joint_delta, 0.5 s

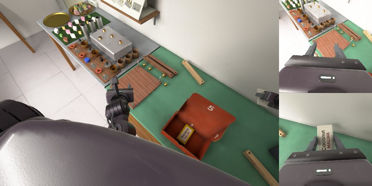R joints 33 34 0 47 -38 -32 30, 684 -505 161, 64 -4 -77, -6 -100 0, 55. L joints -27 8 -34 134 70 -33 -23, 406 226 262, 76 35 -55, 42 -91 0, 60. Torso joints 887. Base. Camera 118 22 782, 47 18 -86, 36 -93 0

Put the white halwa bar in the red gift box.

R501496497485511510488497 L495510504486485502529500 T545 B500500500
